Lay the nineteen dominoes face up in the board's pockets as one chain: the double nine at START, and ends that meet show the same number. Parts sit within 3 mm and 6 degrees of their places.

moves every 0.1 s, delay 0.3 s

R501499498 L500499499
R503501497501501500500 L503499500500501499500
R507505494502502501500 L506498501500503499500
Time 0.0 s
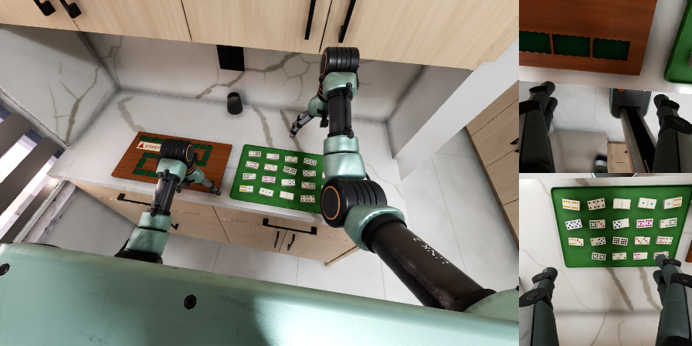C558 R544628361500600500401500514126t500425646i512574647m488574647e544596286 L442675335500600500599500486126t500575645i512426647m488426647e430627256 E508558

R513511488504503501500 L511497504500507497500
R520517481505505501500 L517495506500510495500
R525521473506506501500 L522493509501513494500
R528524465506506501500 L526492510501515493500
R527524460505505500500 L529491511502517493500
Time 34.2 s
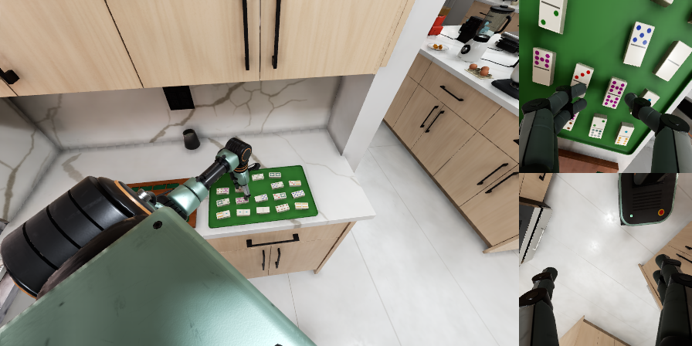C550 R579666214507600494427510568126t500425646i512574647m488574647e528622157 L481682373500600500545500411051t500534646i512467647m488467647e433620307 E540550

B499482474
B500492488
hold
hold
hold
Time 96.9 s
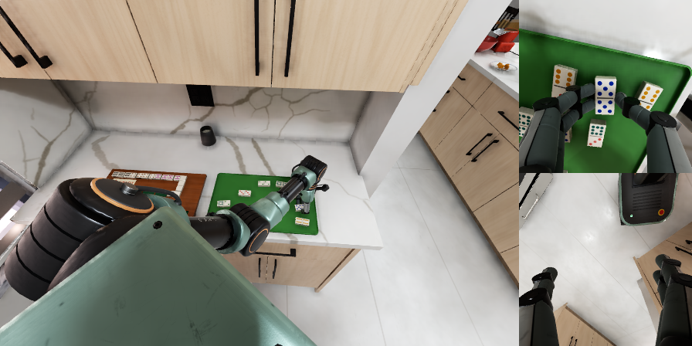C550 R579666215508600494427510568126t500425646i512574647m488574647e529622154 L542687358500600500507500400024t500520646i512479647m488480647e489618299 E540550

L464494508500504500500
L456497509500504500500
L452499510500505500500
L451499510499505500500
L451499510499505500500
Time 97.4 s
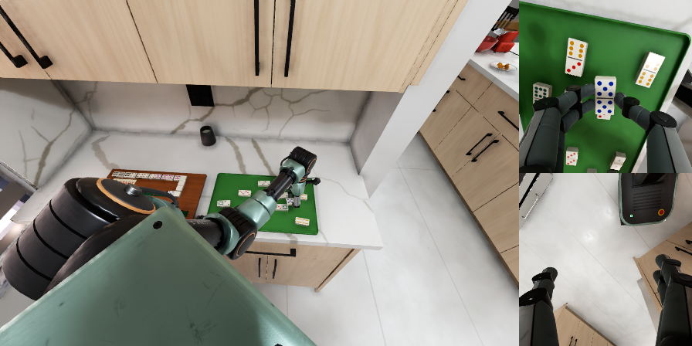C550 R579666215507600494427510568126t500425646i512574647m488574647e529622154 L530680361500600500502500400023t500519646i512479646m488480647e480622299 E540550

L449499511500505500500
L449499511500505500500
L450499510500505500500
L451499510500505500500
L450499510500505501500
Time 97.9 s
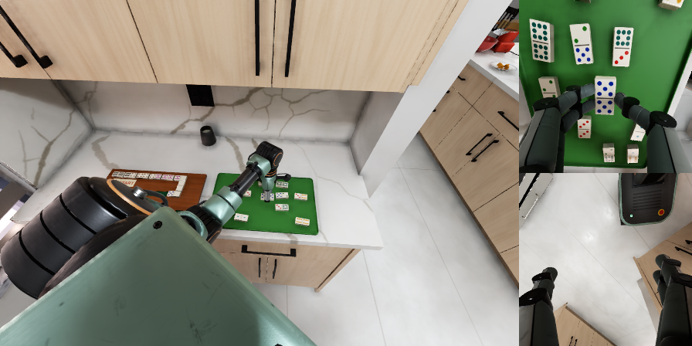C550 R579666215508600494427510568126t500425646i512574647m488574647e529622154 L504680367500600500493500400023t500519646i512479646m488480647e457624302 E540550

L450499510500505500500
L450500510500505500500
L449499510500505500500
L451499510500505500500
L449499510500505500500
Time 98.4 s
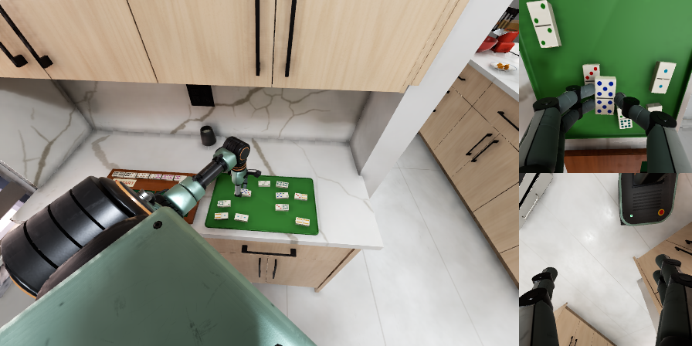C550 R579666215508600494427510568126t500425646i512574647m488574647e530623154 L477680373500600500483500401023t500519646i512479646m488480647e433618307 E540550

L450499510500505500500
L451498510500505500500
L451498510501505500500
L457499508501504500500
L465499507500503500500
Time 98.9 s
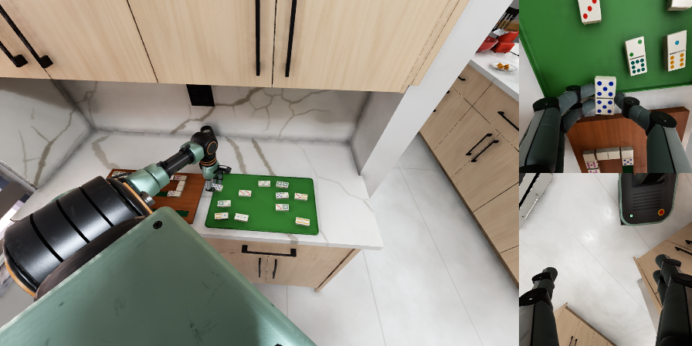C550 R579666215508600494427510568126t500425646i512574647m488574647e530623154 L449681379500600499474499403023t500519646i512479646m488480647e414605310 E540550

L475498505500503501500
L485498503
L493499500
hold
L500498498
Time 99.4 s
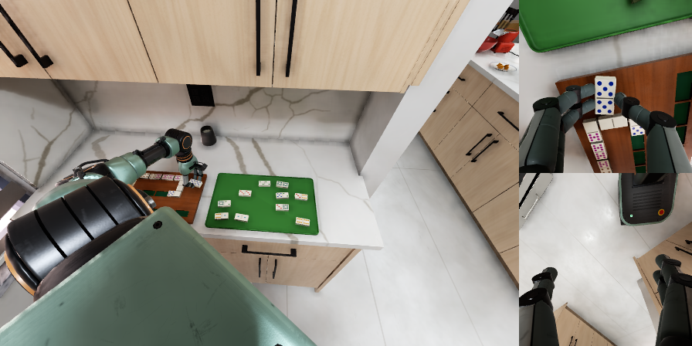C550 R579666215508599494427510568126t500425646i512574647m488574647e530623154 L428680384500600500467500406023t500519646i512479646m488480647e407595312 E540550

hold
B501500501
B504500510
B511501527
B519502543
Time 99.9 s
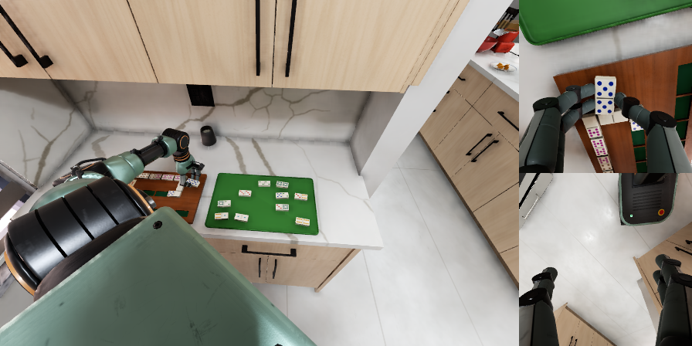C550 R579666215508600494427510568126t500425646i512574647m488574647e530623154 L426680384500600500466500406023t500519646i512479646m488480647e406595312 E540550

B524503554
B526503559
B525503557
B520503547
B513502532
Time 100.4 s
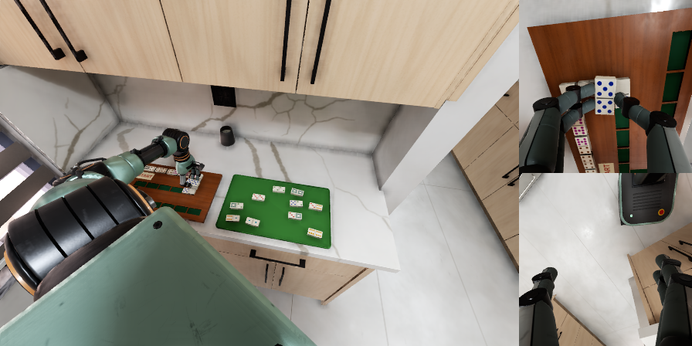C550 R579666215508600494427510568126t500425646i512574647m488574647e528623153 L426680385500600500466500406023t500519646i512479646m488480647e408595314 E540550

B505500514
hold
hold
hold
hold
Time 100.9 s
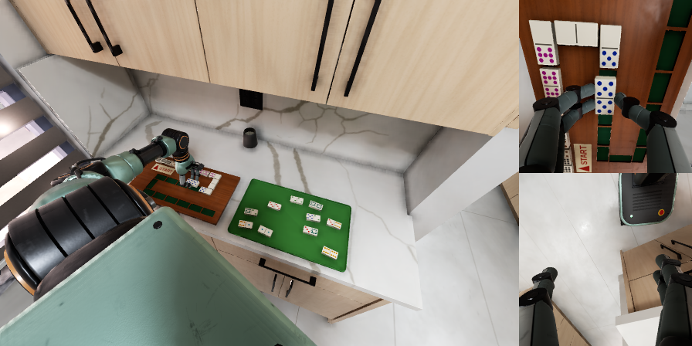C550 R579666214508599493427510568126t500425646i512574647m488574647e530622153 L426681384500600500466500406023t500519646i512479646m488480647e405594311 E540550

hold
hold
hold
hold
hold
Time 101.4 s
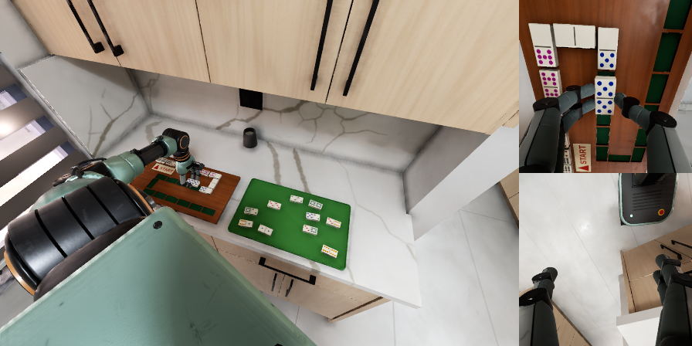C550 R579666215508599494427510568126t500425646i512574647m488574647e530623154 L426680384500600500466500406023t500519646i512479646m488480647e406595312 E540550

L500504498500501500500
L499510499
L499512499500501500500
L501510499
L501505498
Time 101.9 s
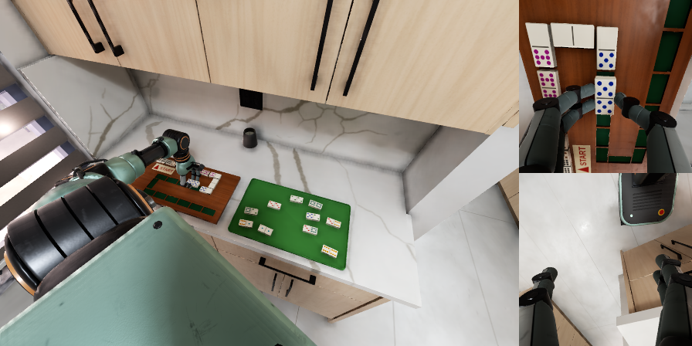C550 R579666215508599494427510568126t500425646i512574647m488574647e530623155 L426682384500600500466499406023t500519646i512479646m488480647e407595313 E540550

hold
hold
hold
hold
hold
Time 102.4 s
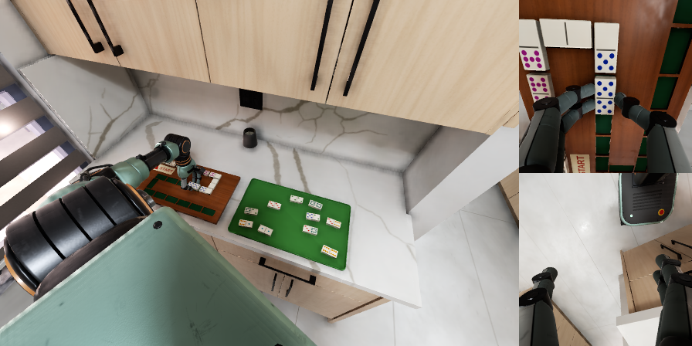C550 R579666215508600494427510568126t500425646i512574647m488574647e530623154 L426686384500600500465499406023t500519646i512479646m488480647e409599312 E540550

hold
L501498499
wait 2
Lt500493498i500507498
L501498499
L501499499
L500501499
L500503499500501500500
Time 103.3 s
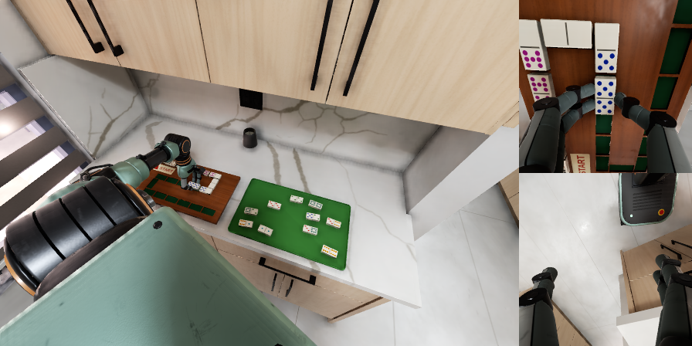C550 R579666215508599494427510568126t500425646i512574647m488574647e530623154 L426686384500600500465500406023t500519646i512479646m488480647e409599312 E540550

L500503499
hold
hold
hold
hold
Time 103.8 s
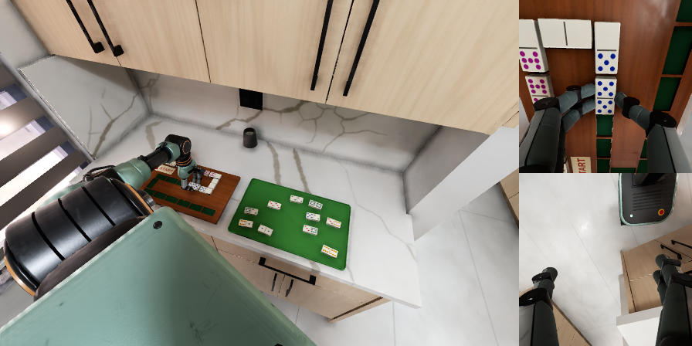C550 R579666215508599494427510568126t500425646i512574647m488574647e530623154 L426687384500600499464499407023t500520646i512480646m488480647e410600312 E540550

L500500498
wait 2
Lt500496499i500503499m500503499
L500499498t500501500i500501500m500501500
Lt500502500i500498500m500498500
L500498498t500503500i500497500m500497500
L500491498t500504500i500496500m500496500
L501484498t500508500i500492500m500492500
L505484498500503500500t500508500
L510488496500507500500i500496500
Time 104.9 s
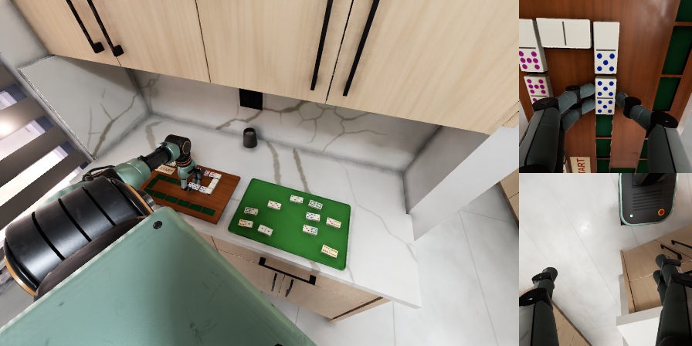C550 R579666215508599494427510568126t500425646i512574647m488574647e530623154 L426687384500600499464499407027t500522646i512478647m488479647e410600312 E540550

L518491494500512500500
L526494491500517500500
L536497489500523500500
L543498487500528500500
L547498486500531500500
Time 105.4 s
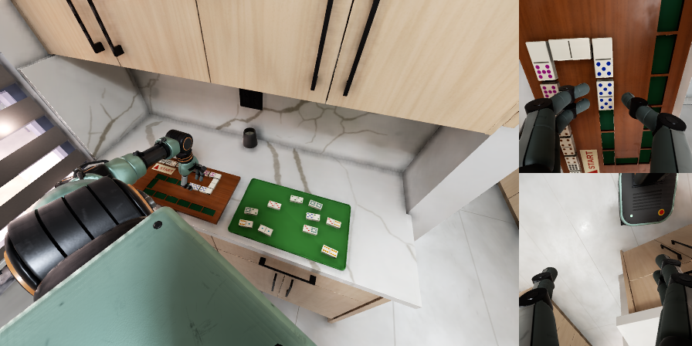C550 R579666215508599494427510568126t500425646i512574647m488574647e530623155 L430681383500600500455499411043t500531646i512471647m488471647e407596312 E540550

L549498485500533500500
L551499485500534500500
L550499485500533500500
L550499485500534500500
L549499485500534500500
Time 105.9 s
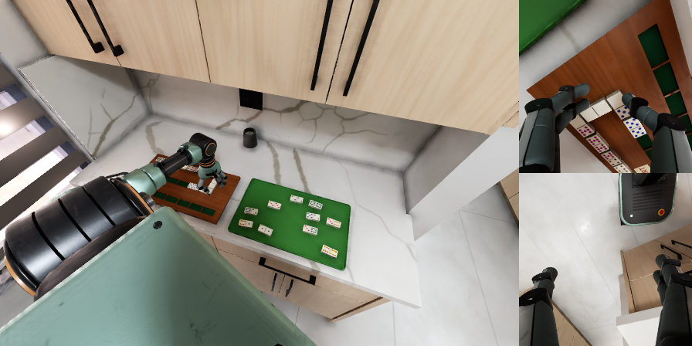C550 R579666215508599494427510568126t500425646i512574647m488574647e530623155 L453680376499600500415499447043t500531646i512471647m488471647e415606309 E540550

L550499484500534500500
L550499484500533500500
L550499485500533500500
L550499485500534500500
L549499485500533500500
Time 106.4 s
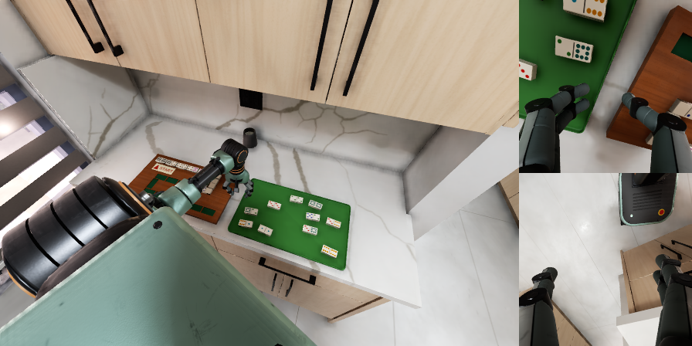C550 R579666215508599494427510568126t500425646i512574647m488574647e530623155 L481680369499600500400499509043t500531646i512471647m488471647e434620304 E540550

L550499485500534500500
L549499485500534500500
L549499485500534500500
L549499485500533500500
L550500484500534499500
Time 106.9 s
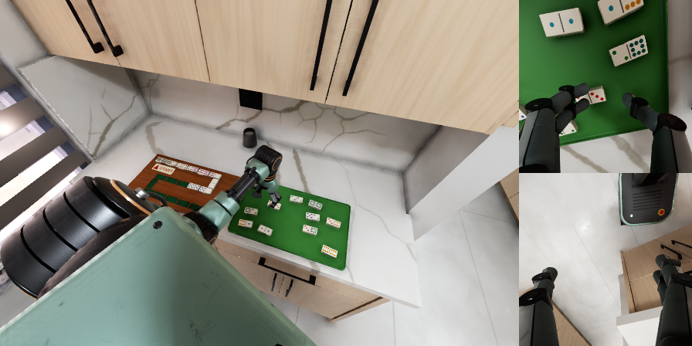C550 R579666215508600494427510568126t500425646i512574647m488574647e529623155 L508680361499600500425499566043t500531646i512471647m488471647e460626298 E540550

L548502485500533499500
L547504486500533500500
L542506487500529500500
L535507489501524499500
L523507493501517499500
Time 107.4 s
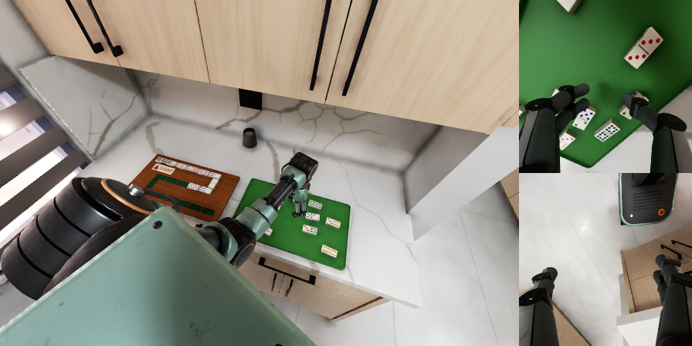C550 R579666215508600494427510568126t500425646i512574647m488574647e529622155 L535681353500600500480500598043t500531646i512471647m488471647e483623293 E540550

L514506495500511500500
L506503497500505500500
L501501499
hold
hold
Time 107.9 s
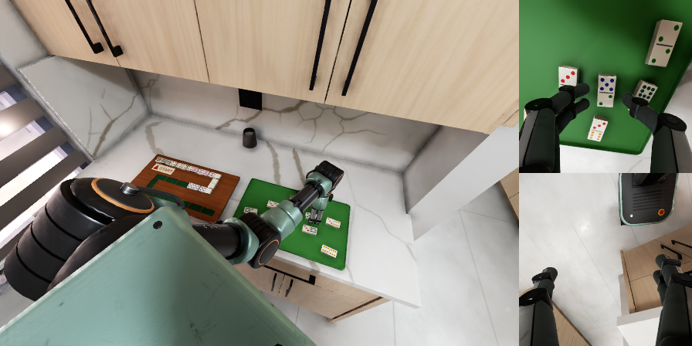C550 R579666215508600494427510568126t500425646i512574647m488574647e529622154 L552685348499600500520500598043t500531646i512471647m488471647e496617293 E540550

hold
hold
L498499500
hold
L498499500
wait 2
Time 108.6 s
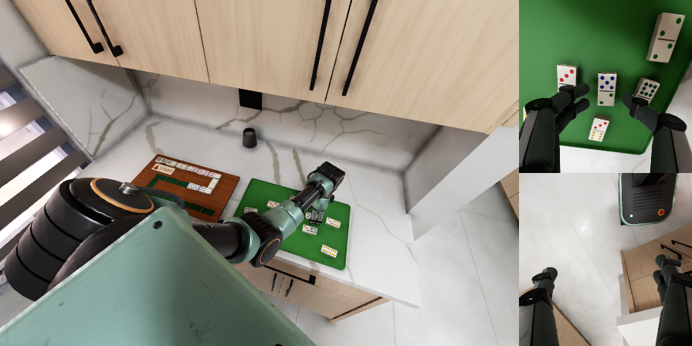C550 R579666215508600494427510568126t500425646i512574647m488574647e529622154 L553685348499600500521500598043t500531646i512471647m488471647e496617293 E540550

hold
L499505501t500494500i500505500m500506500
L499512501
L498511501t500494500i500505500m500506500
L499507500500501499500t500494500i500505500m500506500
Lt500494500i500505500m500506500
